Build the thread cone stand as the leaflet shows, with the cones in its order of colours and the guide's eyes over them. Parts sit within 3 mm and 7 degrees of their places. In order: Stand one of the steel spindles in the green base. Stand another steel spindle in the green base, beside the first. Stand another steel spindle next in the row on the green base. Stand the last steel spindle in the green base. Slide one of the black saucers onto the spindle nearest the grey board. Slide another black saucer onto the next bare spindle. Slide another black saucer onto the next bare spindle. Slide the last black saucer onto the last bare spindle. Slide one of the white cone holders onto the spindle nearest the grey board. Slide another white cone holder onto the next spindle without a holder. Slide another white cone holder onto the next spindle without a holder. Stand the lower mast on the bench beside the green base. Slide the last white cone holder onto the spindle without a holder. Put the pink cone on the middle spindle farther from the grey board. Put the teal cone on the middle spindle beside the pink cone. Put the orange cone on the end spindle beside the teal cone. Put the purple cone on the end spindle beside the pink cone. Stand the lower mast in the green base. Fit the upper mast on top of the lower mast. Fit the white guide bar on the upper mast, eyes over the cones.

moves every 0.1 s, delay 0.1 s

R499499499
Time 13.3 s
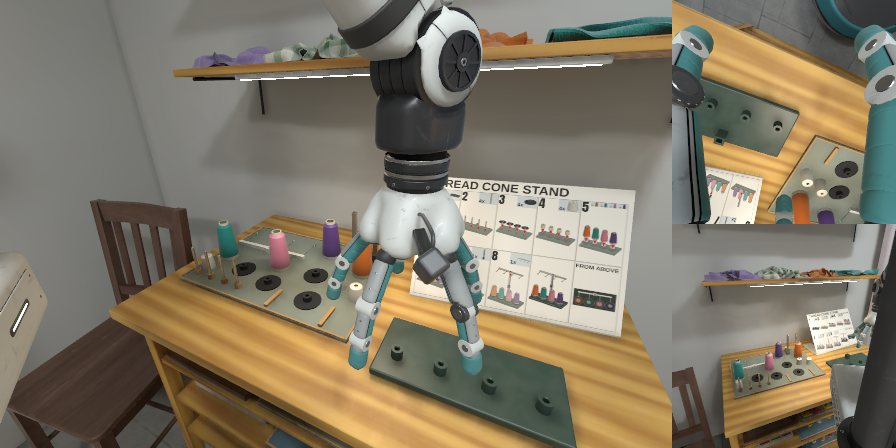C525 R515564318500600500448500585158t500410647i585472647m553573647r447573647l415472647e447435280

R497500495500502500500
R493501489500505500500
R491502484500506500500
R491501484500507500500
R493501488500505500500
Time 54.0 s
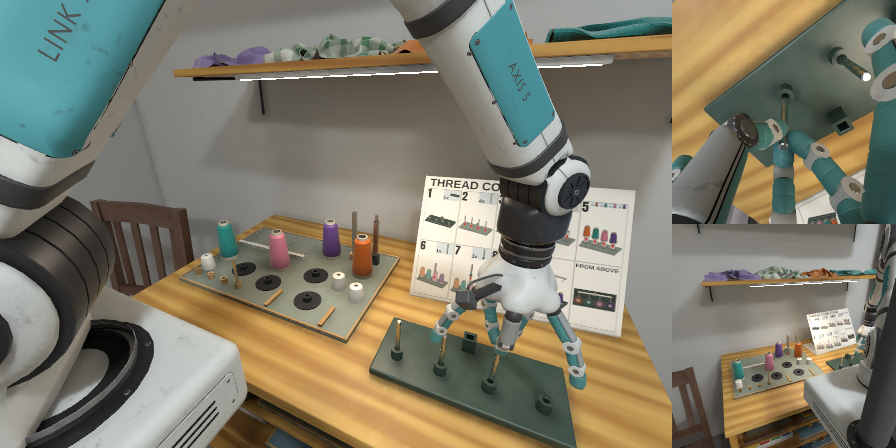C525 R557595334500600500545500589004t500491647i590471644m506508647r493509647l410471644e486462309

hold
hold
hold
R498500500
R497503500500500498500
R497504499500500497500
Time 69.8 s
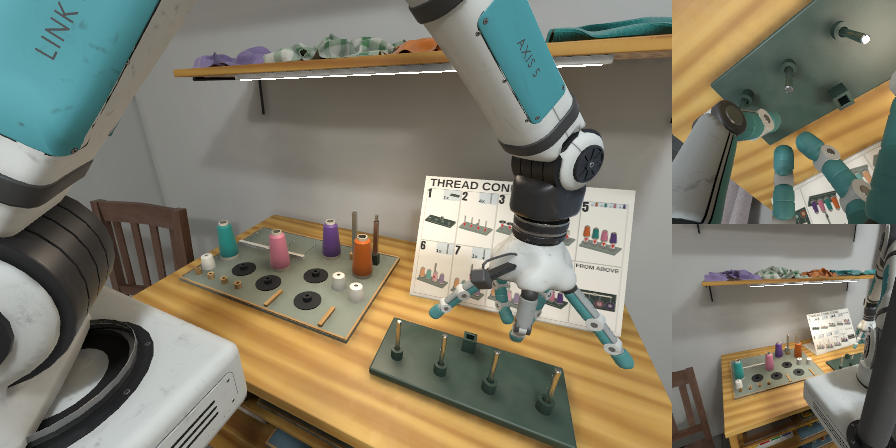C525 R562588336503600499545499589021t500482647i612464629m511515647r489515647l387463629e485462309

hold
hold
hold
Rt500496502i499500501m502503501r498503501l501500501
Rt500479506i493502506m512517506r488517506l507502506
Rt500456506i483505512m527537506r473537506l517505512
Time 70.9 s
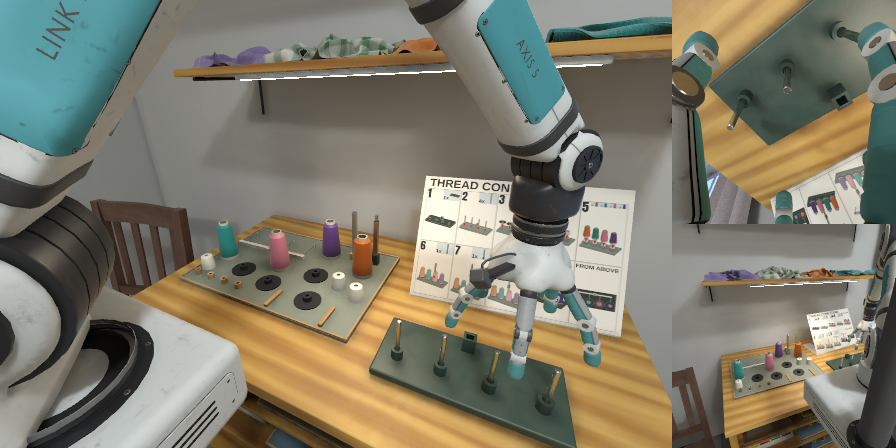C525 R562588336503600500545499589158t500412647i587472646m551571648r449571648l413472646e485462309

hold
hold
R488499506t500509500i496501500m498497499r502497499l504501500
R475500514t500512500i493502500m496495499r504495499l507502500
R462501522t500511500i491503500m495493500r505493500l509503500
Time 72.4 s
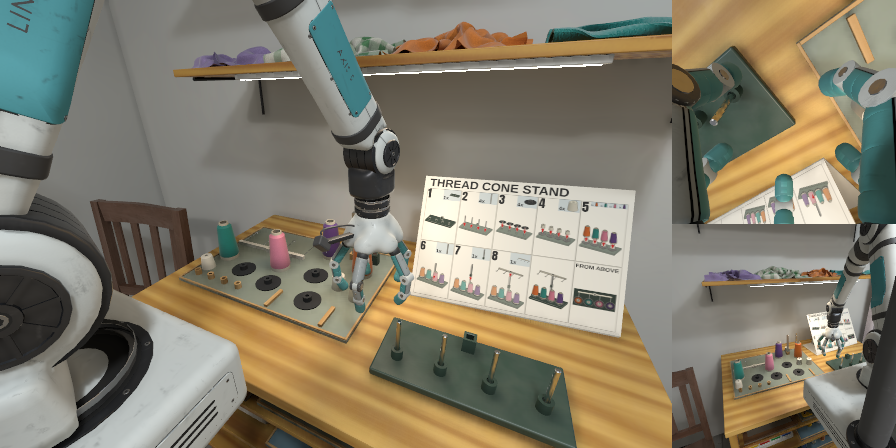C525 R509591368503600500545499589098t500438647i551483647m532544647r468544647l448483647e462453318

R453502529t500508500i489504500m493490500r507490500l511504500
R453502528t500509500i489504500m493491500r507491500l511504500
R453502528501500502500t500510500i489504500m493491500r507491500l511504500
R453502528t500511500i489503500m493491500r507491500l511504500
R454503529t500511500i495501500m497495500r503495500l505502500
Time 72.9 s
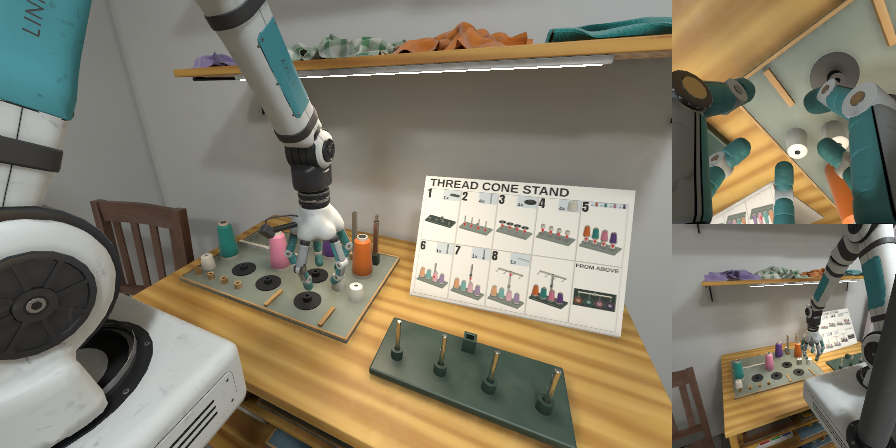C525 R483593384502600500545499589065t500452647i535489647m522530647r478530647l465489647e453453324

R454503529t500511500i495501500m497495500r503495500l505501500
R454503529t500511500i496501500r502497500l504501500
R453502528t500503499i498501499m498498499r502498499l502500499
R453503528t500504498i492503497m495493497r505493497l508503497
R454504529t500502500i499501500m499499500r501499500l501500500
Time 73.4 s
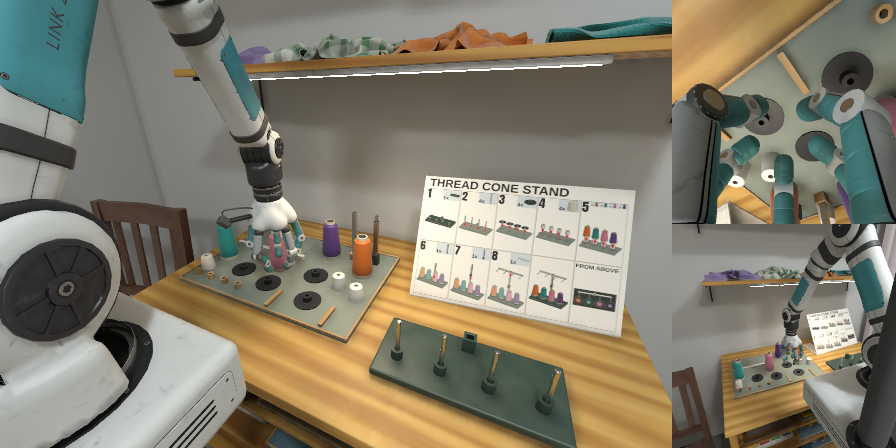C525 R458595400502600500545499589046t500466646i528491646m517524646r483524646l472491646e445455333

R456505530t500503501i500500501
R458506533t500503501
R461508536500500502500t500501499i498500499m499498499r501498499l502501499
R465511539t500502500i501500500m501501500r499501500l499500500
R470513540l499500500
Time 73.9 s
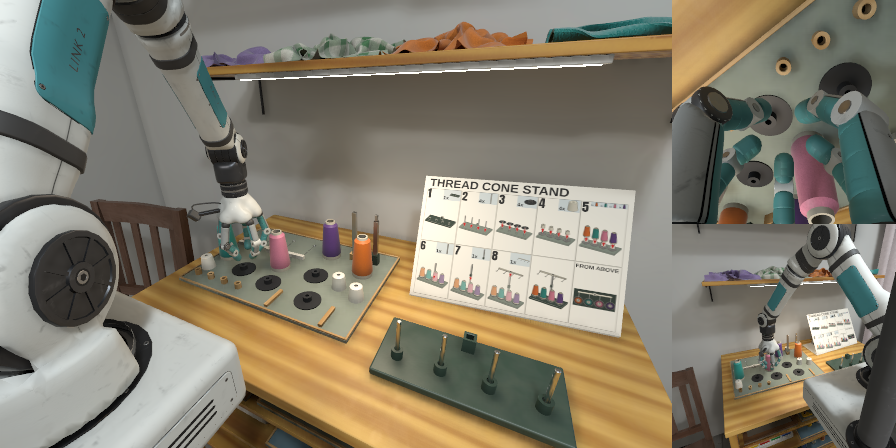C525 R435599418501600499545500589041t500470646i526491646m516522646r484522646l474491646e436463345

R479512536
R487509528501500501500
R494504516
hold
hold
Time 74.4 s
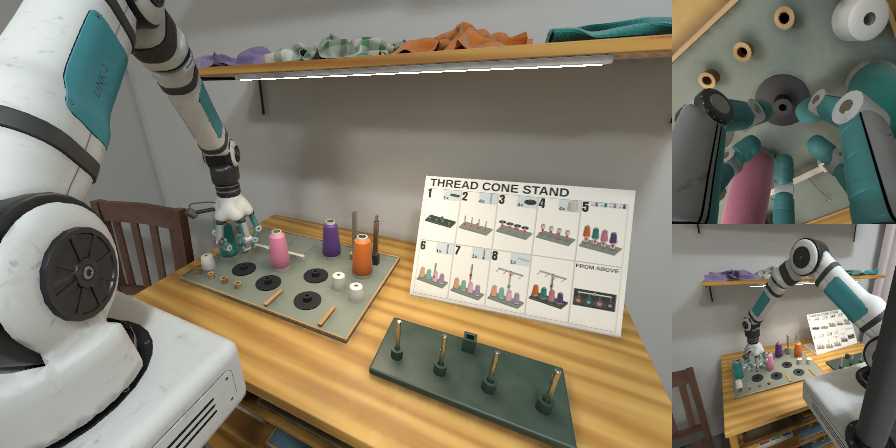C525 R426604434500600500545500589042t500471647i528491646m517524646r483524646l472491646e431474357

R501499498
hold
hold
R502499498
hold
R502499498
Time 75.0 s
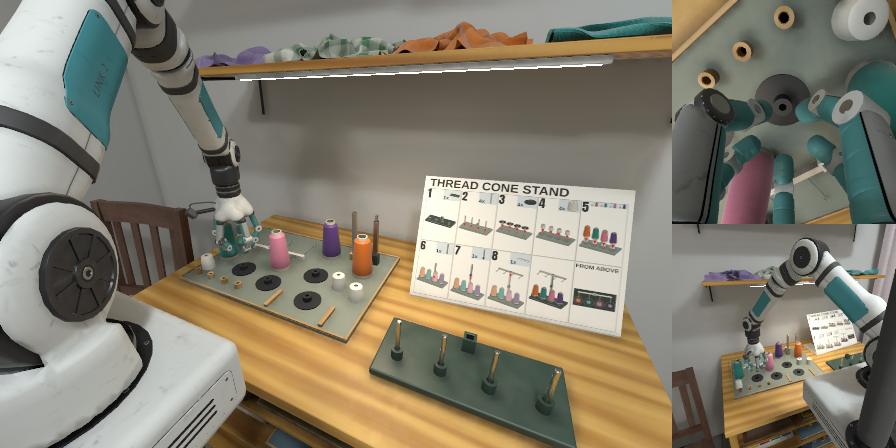C525 R426604433500600500545500589042t500471647i528491646m517524646r483524646l472491646e431474357

hold
hold
hold
R500509499t500503500i497500500m498498500r502498500l502501500
R500519499t500505500i496501500m497496500r503497500l504501500
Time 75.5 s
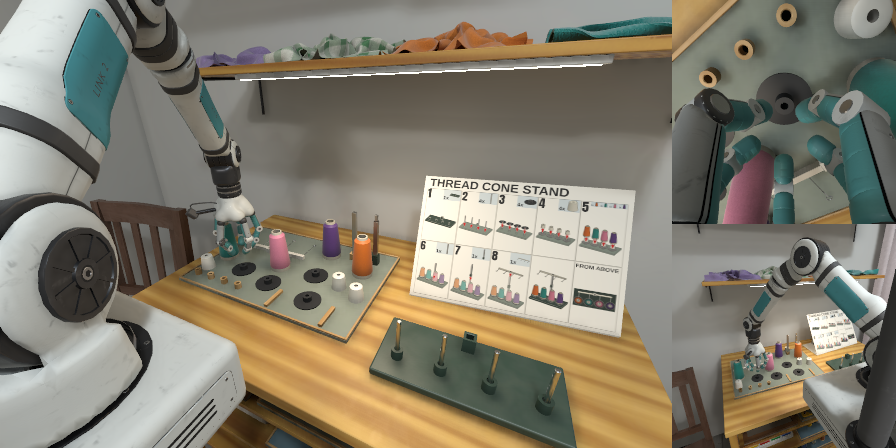C525 R427605433500600500545500589042t500471647i528491646m517524646r483524646l472491646e432473357

R500527499t500505500i496501500r503496500
R500528499t500505500i496502500m497496500r503496500l504501500
R500523499t500505500i496501500m497496500r503496500l504501500
R500514499t500505500i495501500m497496500r503496500l504501500
R500506499t500505500i495501500m497496500r503496500l504501500
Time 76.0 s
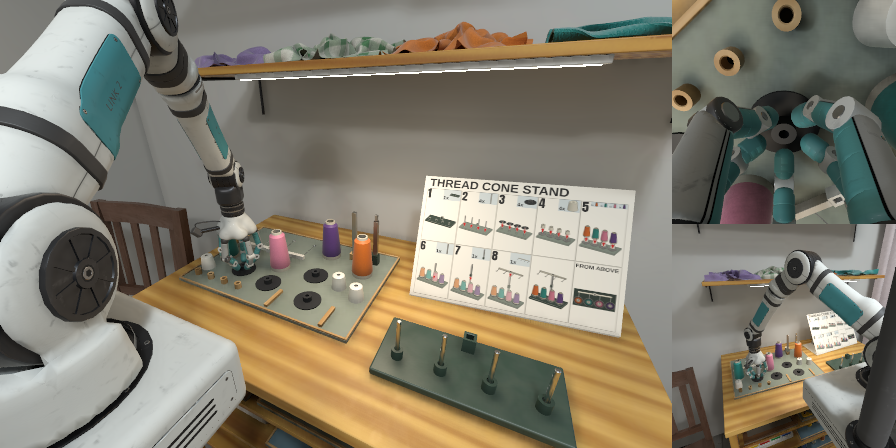C525 R427618433500600500545500589028t500479647i522493647m513518647r487518647l478493646e431481363

Rt500505500i495502500m497496500r503496500l504501500
Rt500505500i495502500m497496500r503496500l504502500
Rt500505500i495502500m497496500r503496500l504502500
Rt500500499i495502499m500499499r500500499l504502500
Rt500503499i498501499m498497499r502497499l501500500
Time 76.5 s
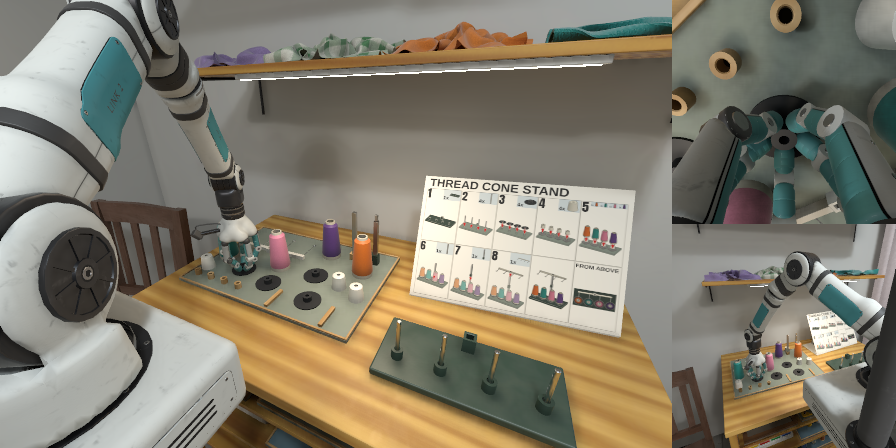C525 R426619433500600500545500589018t500485648i516495647m510514648r490515648l483495647e431482363

Rt500506497i494502497m495493496r505493496l505501497
Rt500509496i490503494m493490494r507489494l509503494
Rr507490494
R500493499
R501487497l508503496
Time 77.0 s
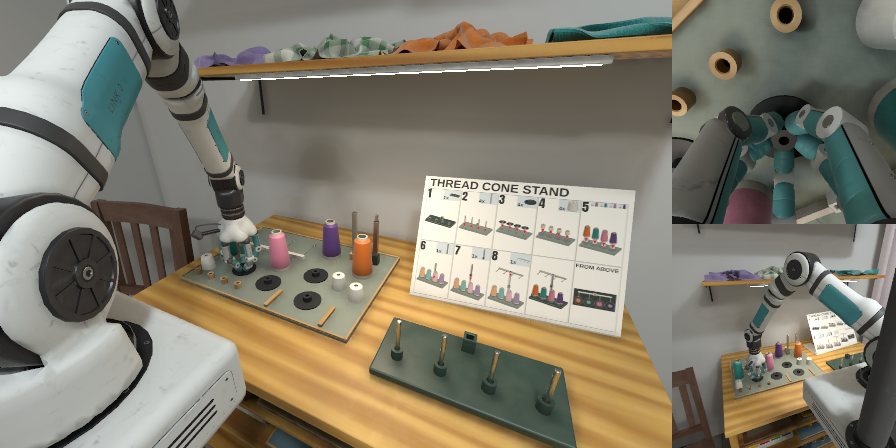C525 R426619433500600500545500589016t500485647i514496647m510513647r490514647l484494646e431482363

R503480492m493492495
R507476485
R516477472
R525481461
R532484458
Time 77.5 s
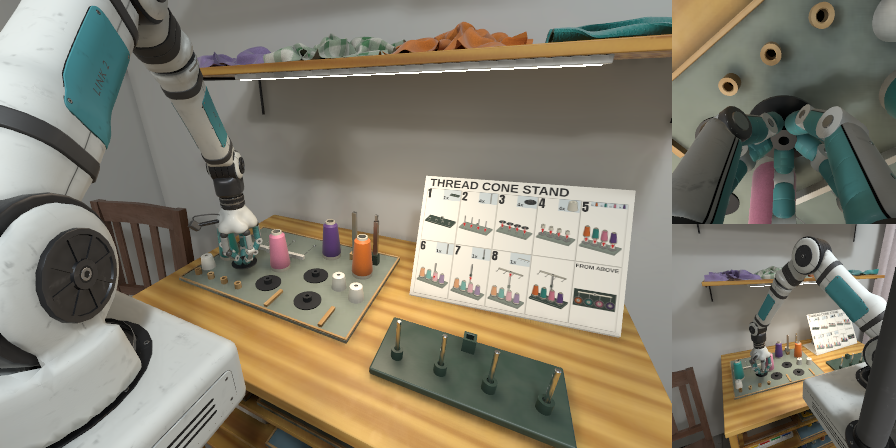C525 R431609425500600500545500589016t500485647i514496646m510513647r490514647l484494646e433473356

R537487460500500499500
R540488463
R542489466i491502496l508504496
R543489467
R543489466
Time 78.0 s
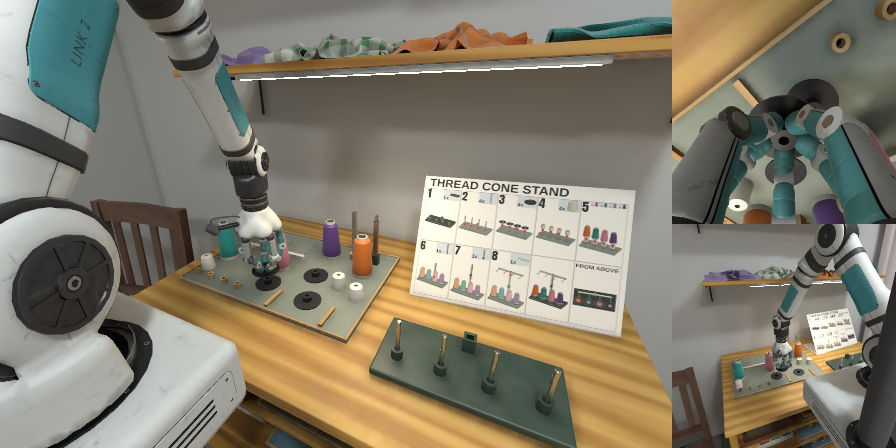C525 R452602405501600501545499589016t500485647i514495647m510513647r490514647l484494646e442461342

R543489465
R543490465
R543490466
R543490466
R543490466
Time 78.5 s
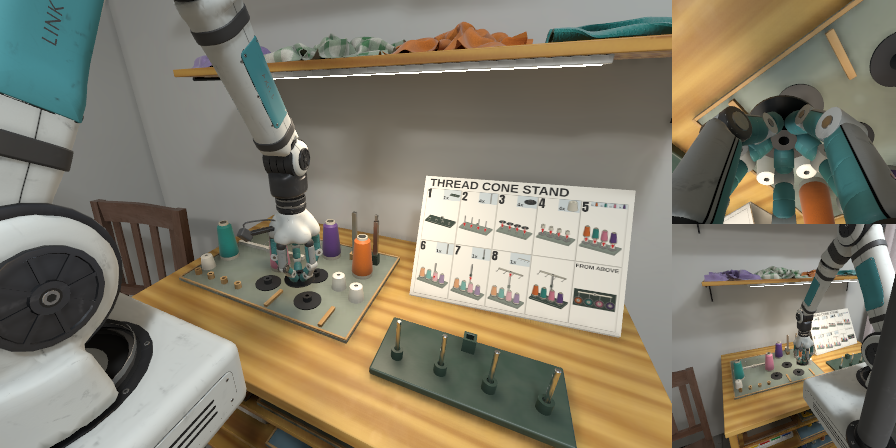C525 R475597387500600501545499589016t500485647i514495647m510513647r490514647l484495646e450455330

R543490467
R543491466499500500500
R544491466
R544491466
R544492466i491501495l507505496
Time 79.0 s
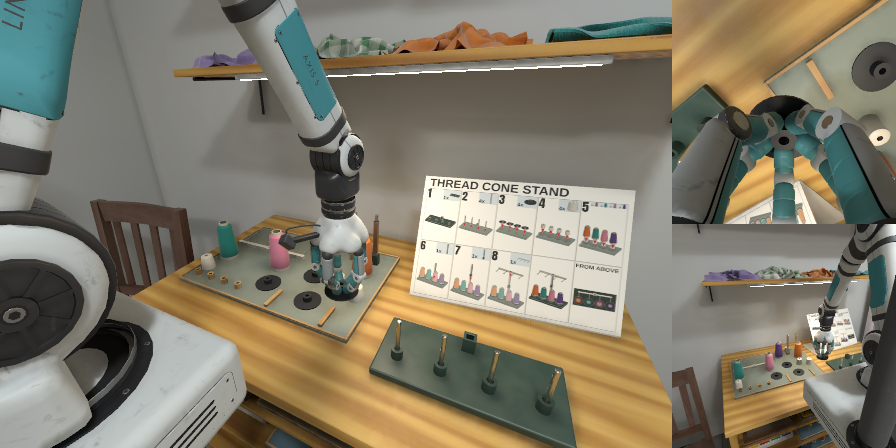C525 R498592369500600500545500589016t500485647i514495647m510513647r490514647l484495646e457452319

R544495467
R542499468
R535504472
R526508478
R514506488
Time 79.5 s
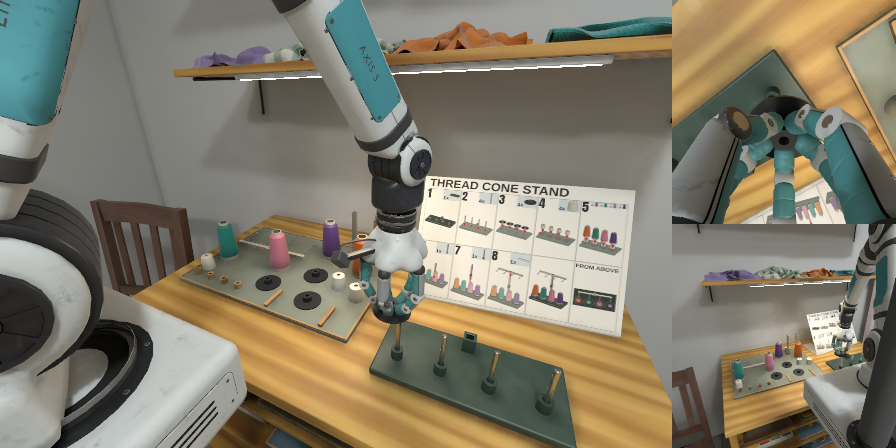C525 R519592353500600500545500589016t500485647i514495647m510513647r490514647l484495646e465452313

hold
hold
hold
hold
hold
hold
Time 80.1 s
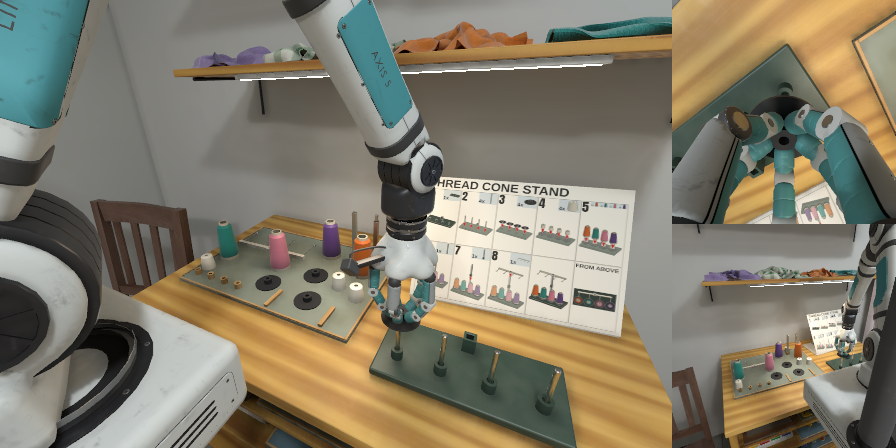C525 R522593351500600500545500589016t500485647i514495647m510513647r490514647l484495646e467453313

R499499500
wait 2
Ri491502495r507491494l508504495
hold
R499501499
R498503498
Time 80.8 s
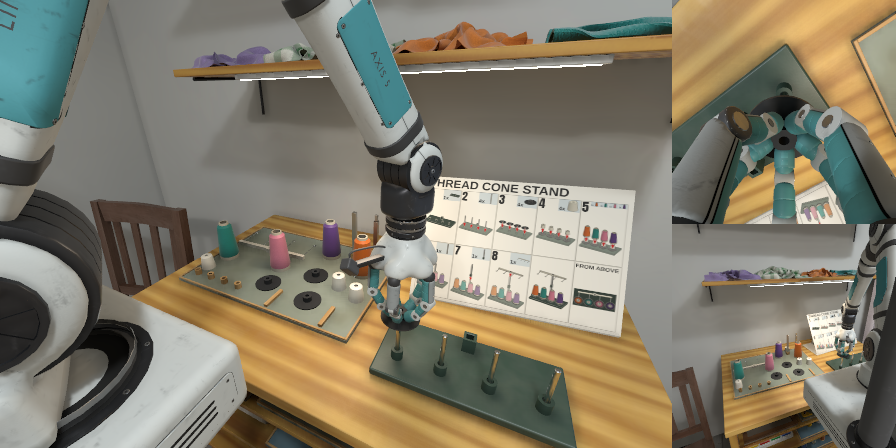C525 R522593352500600500545500589016t500485647i514495647m510513647r490514647l484495646e467453313

R498505498500500501500
R499505499
R500506499
R500508499m492493495l508503496
R500511499
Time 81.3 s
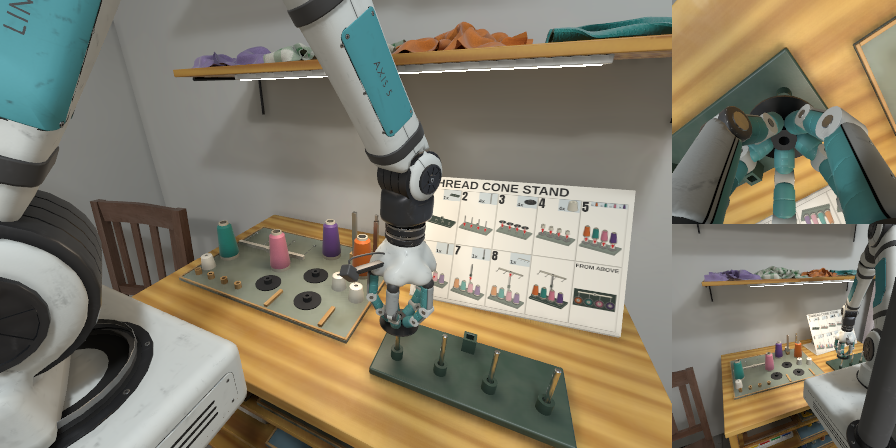C525 R521597351499600500545500589016t500485647i514495647m510513647r490514647l484495646e469454315

R500514499
R500517499
R499518499
R499518499
R500517499
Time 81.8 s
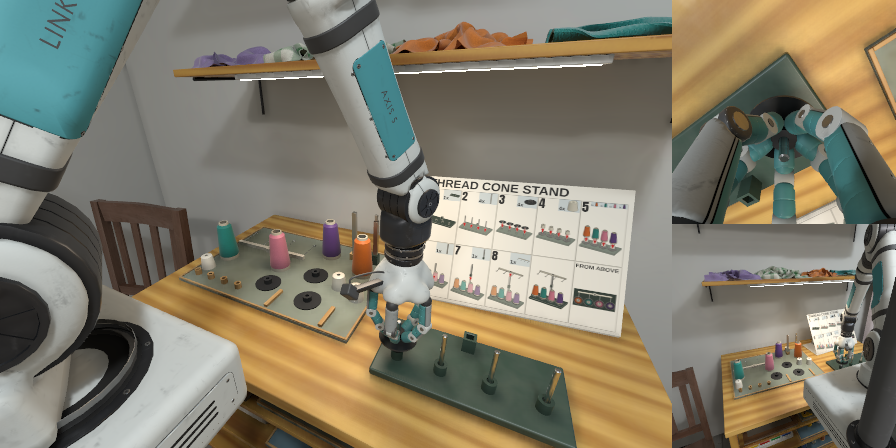C525 R521605351499600500545501589016t500485647i514495647m509514647r490514647l484495646e474458318

R500515499
R500510499
R499505499
hold
hold
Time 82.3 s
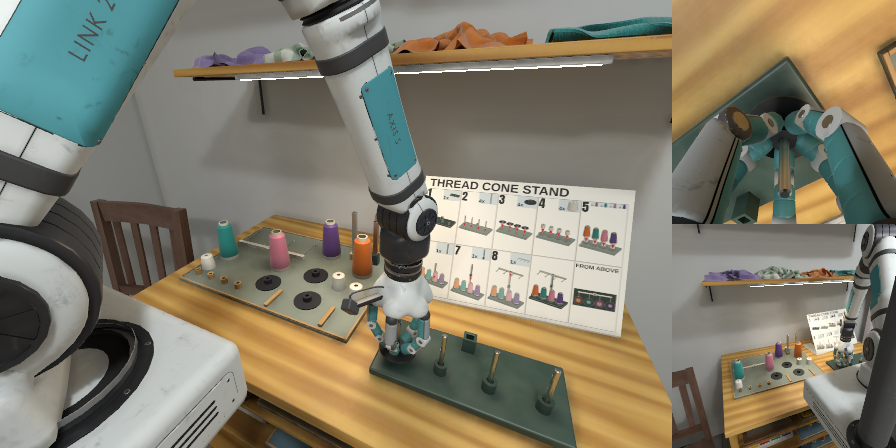C525 R521611351499600500545500589016t500485647i514495647m509514647r490514647l484495646e478461321

hold
R500500499t500504498i496501498m496496497r503495497l504502498
Rt500501500i499500500m500499500r500499500l501500500
Rt500499500i501500500m500501500r500501500l499500500
Rm500501500r500501500
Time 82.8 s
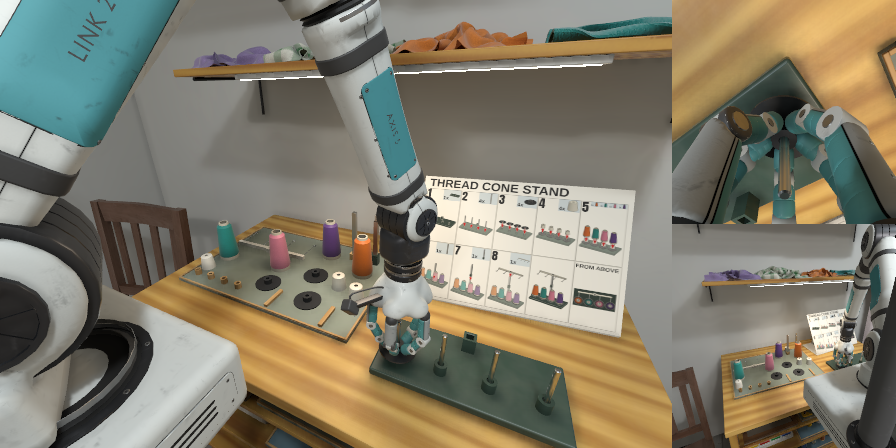C525 R521611351500600500545500589019t500484648i516495647m510514648r489515647l483494647e479462321

R499499499t500499499i501500499m500501499l499500499
R499497499t500499500i501499500m501501500r499501500l499500500
R500492499t500494500i505498500m503504500r497504500l495499500
R500487499t500491500i507497500m505506500r495506499l492498500
R499481499t500490499i510497500m506508499r494508499l490497500
R499476500t500492499l492497500
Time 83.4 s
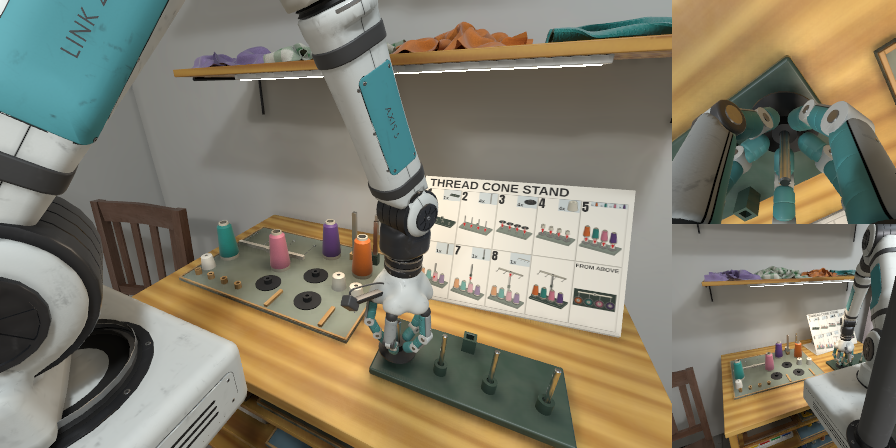C525 R521609351500600500545500589028t500478647i520494647m513518647r487519647l478493646e477460320

R500470500t500496500r498503500l496498500
R498468501m501501500
R488472510500499500500l501500500
R475479521500498500500
R465490530500497500500
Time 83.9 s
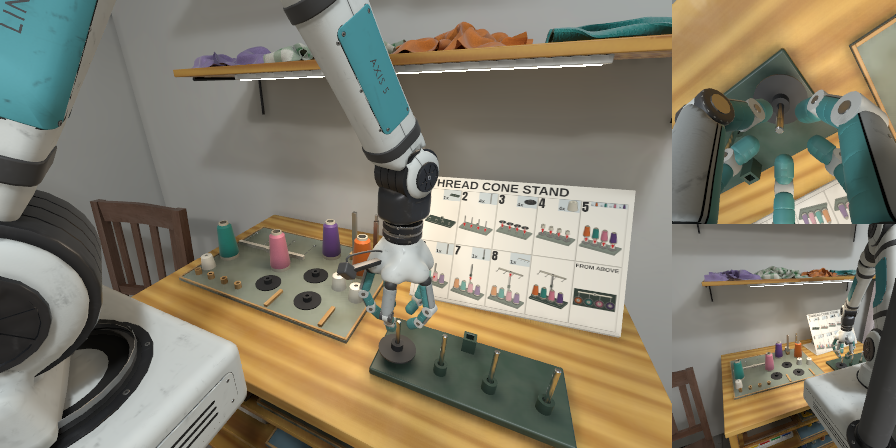C525 R519594353500600500545500589042t500471647i527491647m517523646r483524646l472491646e467453314

R461500534500497500500
R459506535501497500500
R459507535501496501500
R459507535500496501500
R459508535500497500500
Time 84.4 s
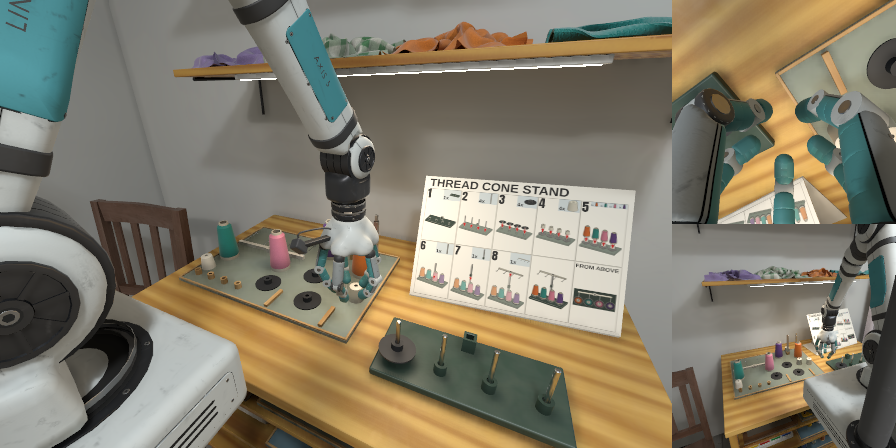C525 R499594371500600500539500592042t500471647i527491647m517523646r483524646l472491646e458452320

R459508535501497500500
R460508535501497501500
R460508535501496501500
R460508535501496501500
R459508535501497501500
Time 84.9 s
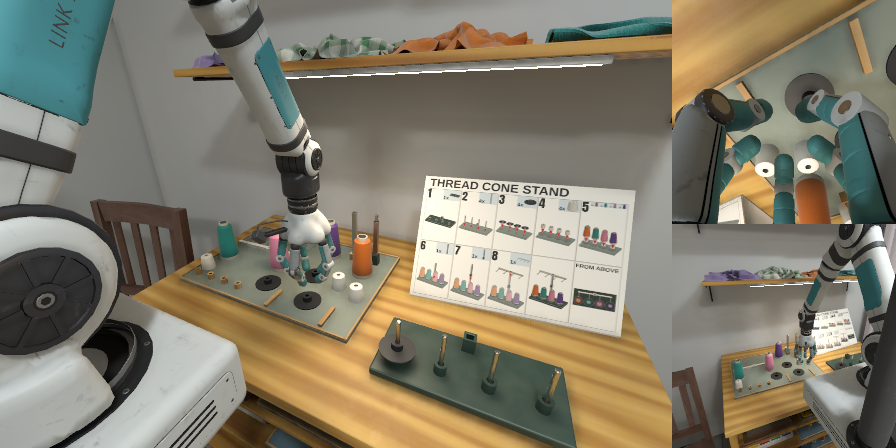C525 R476598390500600499534500594042t500471647i527491647m517523646r483524646l473491646e452456332

R460507535501497500500
R460507535501497500500
R461507533500497501500
R468506527500497501500
R476504521501497500500
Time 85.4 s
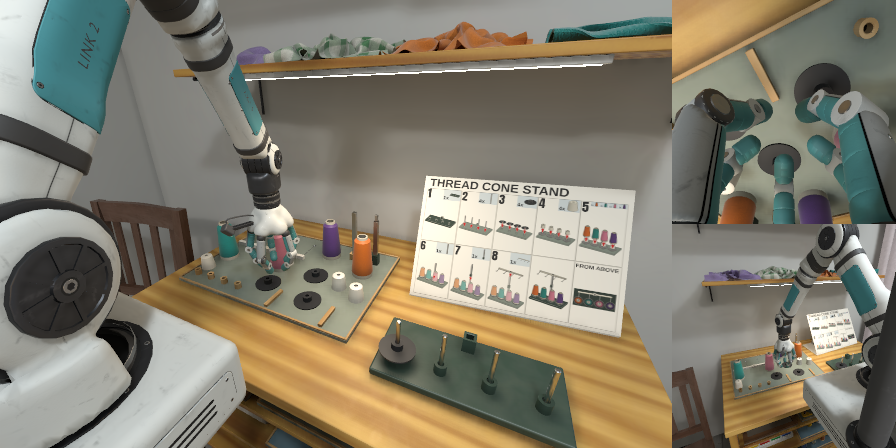C525 R454603410501600499528500596042t500471647i527491647m517523646r483524646l473491646e444463344

R487502511
R496500503
hold
hold
hold
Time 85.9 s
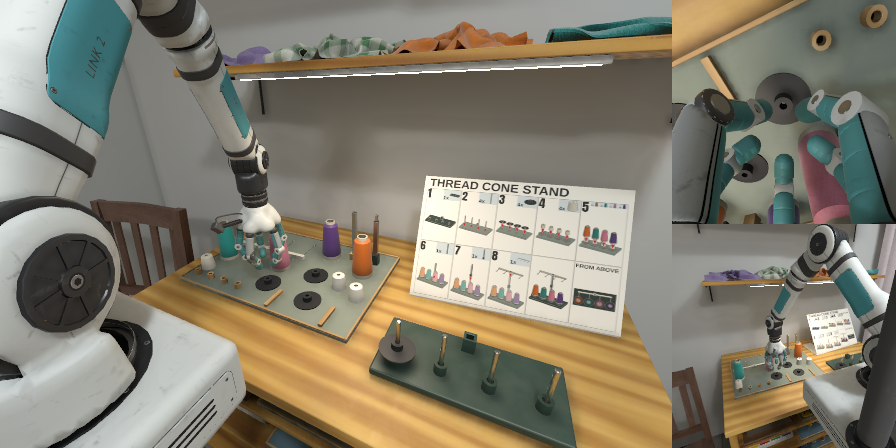C525 R448604416501600500526500597042t500471647i527491647m517523646r483524646l473491646e441465348

hold
R501499498
hold
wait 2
R500509498t500504499i496501499m498498500r502497500l502501500
R500520498t500506499i495502499m497497500r503496500l504501500
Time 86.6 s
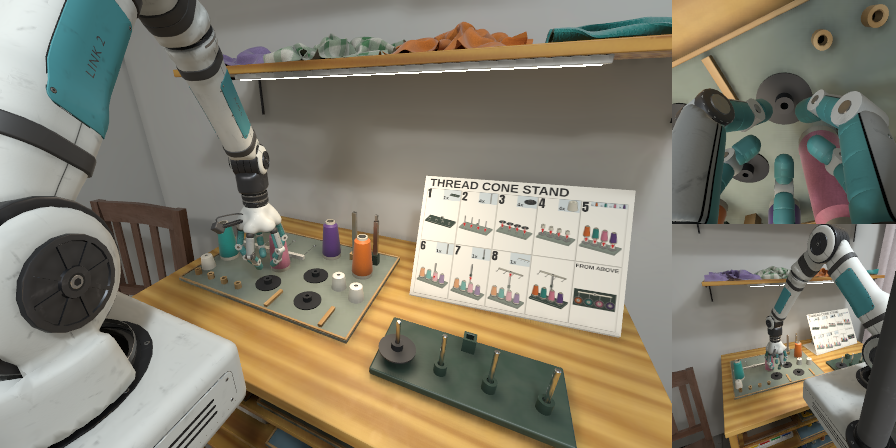C525 R448604416501600500526500597042t500471647i527491647m517523646r483524646l473491646e441465348

R500527499t500505500i495502500m497497500
R500528499t500504500i496501500m498496500r503496500l504501500
R500522499t500504500i496501500m498496500r503496500l504502500
R501515499t500505500i495501500m498496500r503496500l504502500
R501506499t500504500m497496500r503496500l504502500
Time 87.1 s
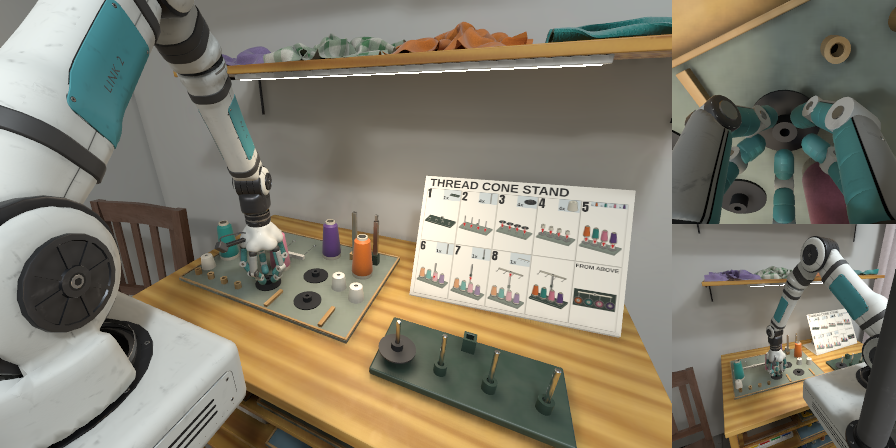C525 R448617415501600500526500597029t500478646i521493646m514519646r487519647l477492646e442472355

Rt500504500i496501500m497496500r503496500l504501500
R500499499t500505500i495502500m497496500r503496500l504501500
Ri495502500m497496500r503495500l504501500
Rt500499500i499500500m499500500r500499500l505501500
Rt500501499i498501499m499499499r502498499l501500500
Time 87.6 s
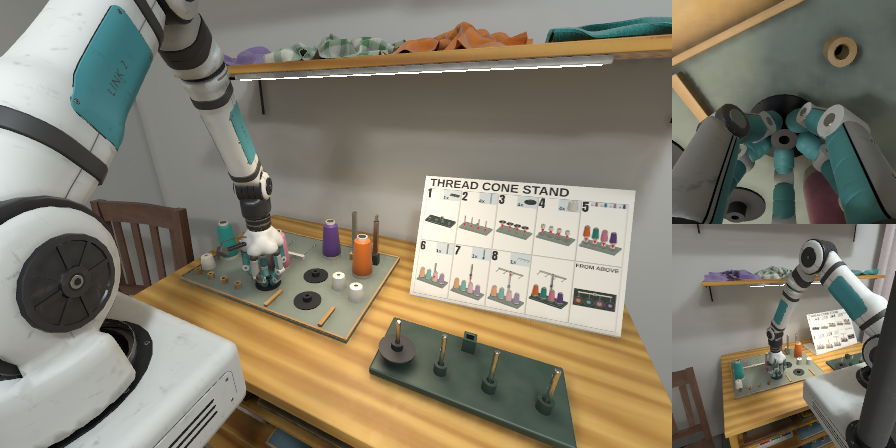C525 R448619415501600500526500597018t500484647i516495647m511514647r490514648l483494647e442473356

Rt500505497i493502496m496495496r504494496l505502497
Rt500509496i489504494m493491494r507491494l508503494
R500498499
R500493499
R502487498i490503495l508503496
R506480493
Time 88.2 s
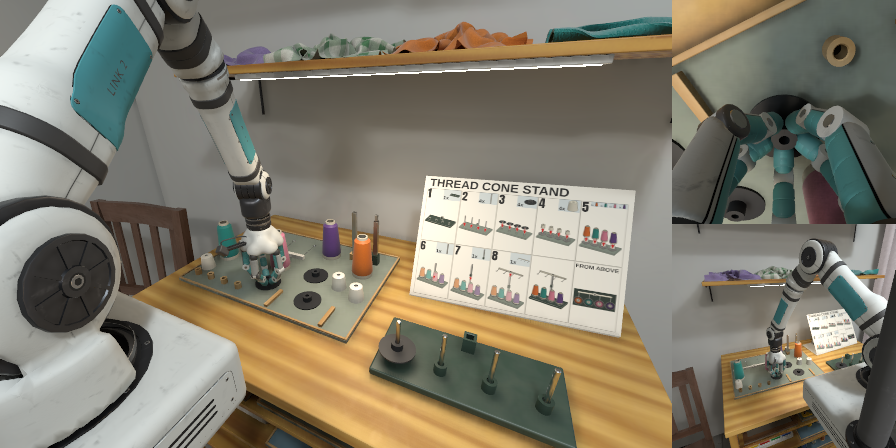C525 R448618416501600500526500597016t500485646i515495647m510513646r490513647l484494646e442473356

R513476487500501501500
R524477478500502500500
R535481469500503500500
R541484465500503500500
R543485464
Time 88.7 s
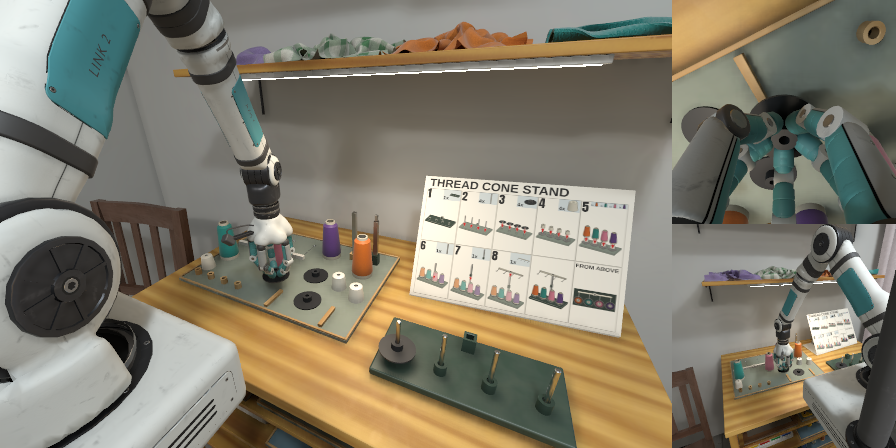C525 R457608407500600500528500596016t500485646i515495647m510513646r490513647l484494646e446464346

R543486465499502500500
R543486465499503499500
R543487465500503499500
R543488465500503499500i490502495m495492496r507491495l507504496
R543488465499503500500
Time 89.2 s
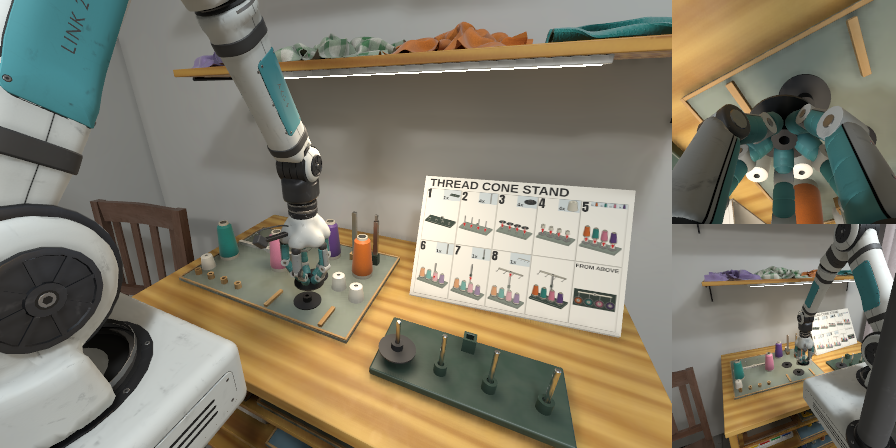C525 R480600389500600501533499595016t500485646i515495647m510513646r490513647l484494646e455457332

R543488465499503500500
R543488465500503499500
R544488465500503499500
R544489465499503499500
R543489465499503499500
